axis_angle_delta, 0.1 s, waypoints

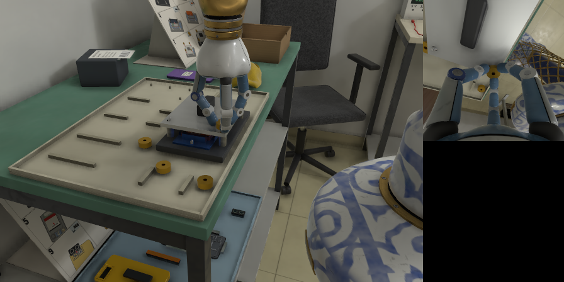R 354 -185 932, -1 0 -100, -94 35 1, 19, tips 0 -17 146, 16 7 145, -15 10 145. Base. Camera 326 355 1208, 8 -86 -51, -100 -9 -1

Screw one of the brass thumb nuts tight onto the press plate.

position: -0.2 0.0 0.0; rotation: 0.00 -0.01 -1.00 28.6; gripper: 0.4; thumb: 0.0 2.0 -1.1; index: -2.8 -0.8 -1.7; middle: 2.3 -1.8 -1.8
base: 0.0 0.0 0.0
